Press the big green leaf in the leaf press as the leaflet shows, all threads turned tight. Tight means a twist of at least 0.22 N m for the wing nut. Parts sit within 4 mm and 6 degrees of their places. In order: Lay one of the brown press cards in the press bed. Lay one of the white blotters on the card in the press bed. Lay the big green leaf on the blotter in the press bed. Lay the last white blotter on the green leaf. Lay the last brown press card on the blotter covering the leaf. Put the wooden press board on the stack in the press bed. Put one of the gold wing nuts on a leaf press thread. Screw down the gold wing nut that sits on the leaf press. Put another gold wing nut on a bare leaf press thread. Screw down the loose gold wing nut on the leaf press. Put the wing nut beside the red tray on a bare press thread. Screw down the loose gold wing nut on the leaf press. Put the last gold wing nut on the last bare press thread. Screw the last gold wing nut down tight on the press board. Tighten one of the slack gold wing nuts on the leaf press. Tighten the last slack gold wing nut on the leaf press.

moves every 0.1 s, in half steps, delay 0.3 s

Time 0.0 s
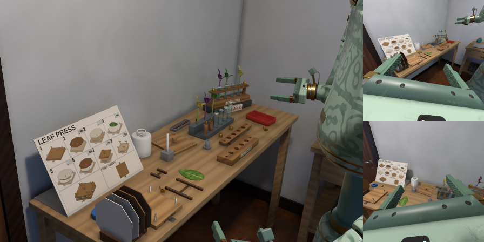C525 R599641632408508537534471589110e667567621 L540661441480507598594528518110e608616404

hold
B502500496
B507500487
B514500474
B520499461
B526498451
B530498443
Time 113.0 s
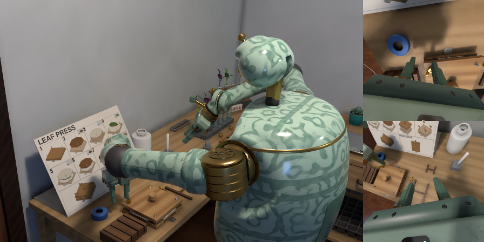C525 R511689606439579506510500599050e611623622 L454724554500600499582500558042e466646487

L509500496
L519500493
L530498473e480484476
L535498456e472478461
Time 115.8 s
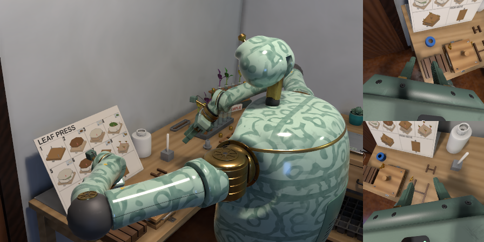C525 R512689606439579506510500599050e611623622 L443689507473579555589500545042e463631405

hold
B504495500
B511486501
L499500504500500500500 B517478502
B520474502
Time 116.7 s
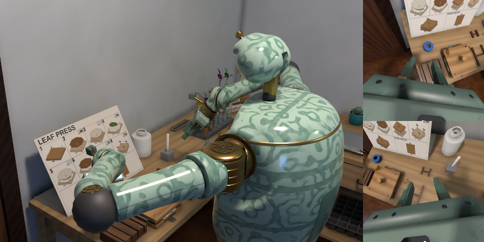C525 R510689618439579506510500600050e610623636 L442689518473579554589500545042e463631418

hold
hold
hold
R494510492501494498500
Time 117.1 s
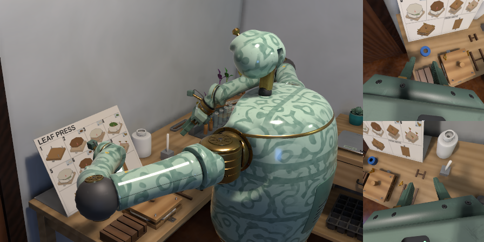C525 R510689622439579506510500600050e609623639 L442689522472579554589500545042e463631421

R490520476501488496500
R479536457502478492500
R471550442503470488500
R464562429502462486500
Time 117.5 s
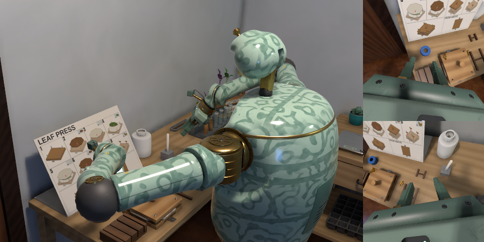C525 R509690621439579504507500600050e607623640 L442689522472579554589500545042e463631421

R464568423502460484500
R464568423504460485500
R466566428504460487500
R472562438502464486500
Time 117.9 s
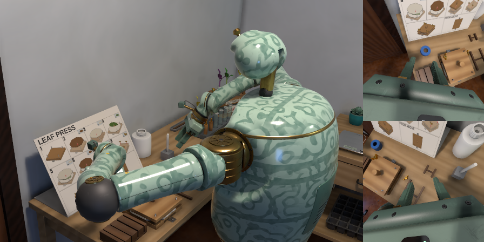C525 R502702608447585492483499599050e588625640 L442689522472579554589500545042e463631421

R477560448501468488500
R483546464502476492500
R491530479501484496500
R498514491501492498500
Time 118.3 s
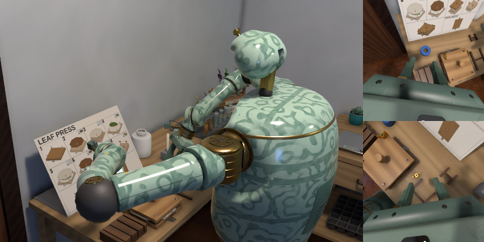C525 R496716593461590481456500590050e568629635 L442689522472579554589500545042e463631421

hold
hold
hold
hold
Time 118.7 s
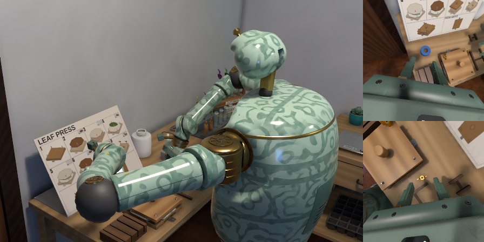C525 R494722589465591478447500585050e564631633 L442689522472579554589500545042e463631421

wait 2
R495512495
R491526489
R486544484
R483554481500498500500
R486552484
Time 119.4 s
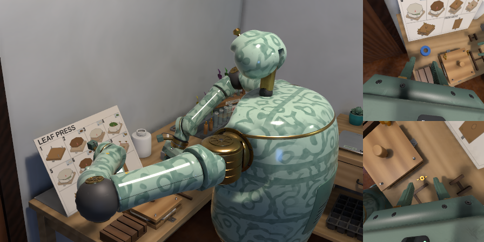C525 R493725588465591478447500585050e562633632 L442689522472579554589500545042e463631421

R491542489e478526483
R497526495
R501514498
hold
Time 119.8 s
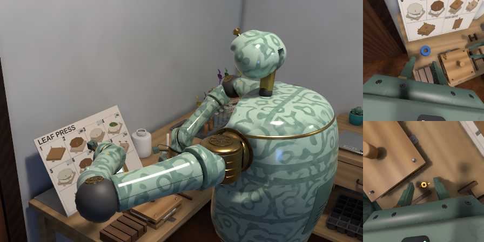C525 R490735585466591478447501585050e557640628 L442689522472579554589500545042e463631421

hold
R500498500500500500460
R500498500500500500460
R500500500500500500465
